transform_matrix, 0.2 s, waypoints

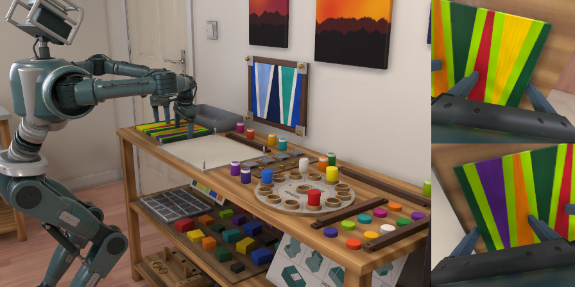R 522 -127 26, -1 18 -98, 1 98 18, 103. L 523 71 27, -1 -18 -98, 0 98 -18, 102. Base. Camera -380 -1786 541, 52 81 -29, 84 -55 -3
right matrix: -1.000 0.012 -0.005 0.522 0.011 0.983 0.184 -0.127 0.007 0.184 -0.983 0.026; gripper: 0.103
left matrix: -1.000 0.000 -0.012 0.523 0.002 0.983 -0.185 0.071 0.011 -0.185 -0.983 0.027; gripper: 0.102
base: 0.000 0.000 0.000

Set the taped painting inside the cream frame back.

right matrix: -1.000 0.010 -0.005 0.520 0.009 0.978 0.208 -0.112 0.007 0.208 -0.978 0.040; gripper: 0.100
left matrix: -1.000 0.004 -0.008 0.521 0.005 0.978 -0.210 0.055 0.007 -0.210 -0.978 0.040; gripper: 0.099
